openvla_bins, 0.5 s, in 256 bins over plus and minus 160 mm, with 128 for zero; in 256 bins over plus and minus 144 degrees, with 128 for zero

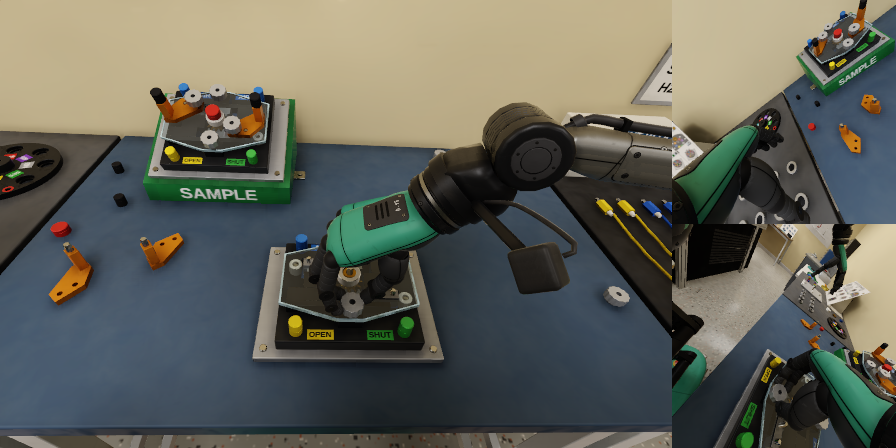R 19 83 366, -9 72 68, -100 -8 -6, 15, tips 9 32 123, 26 63 126, 6 61 124, -10 41 57, -22 41 51. L -453 0 290, -6 73 69, 10 69 -72, 96, tips 15 12 123, 21 -106 124, 4 -106 125, -13 -107 122, -28 -104 102. Base. Head -16 32. Camera 378, 6 -72 -69

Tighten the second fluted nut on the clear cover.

128 128 128 128 125 125 50 115 108 135 131 140 132 128 136 131 128 128 128 128 128 128 128 128 128 128 128 128 255 128 128 128 128 128 128 128 128 128 128 128 128 128 128 128 128 128 128 128 128
